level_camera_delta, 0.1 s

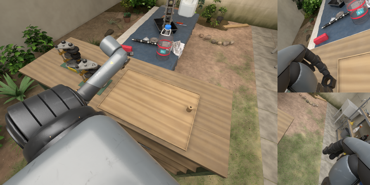R 576 389 -14, 0 100 0, 68 0 73, 96, tips 17 -13 122, 29 106 123, 6 107 125, -18 107 121. L -107 494 569, 1 100 1, 3 1 -100, 10, tips 15 -26 123, 25 -62 125, 6 -44 63, -13 -42 57. Base. Head 43 54. Camera 721, 0 81 59, 100 0 0

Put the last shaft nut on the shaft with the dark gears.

R500500500t500500500 L452489517500483501490t504484496i499516494m500500500r500500500 B500500500
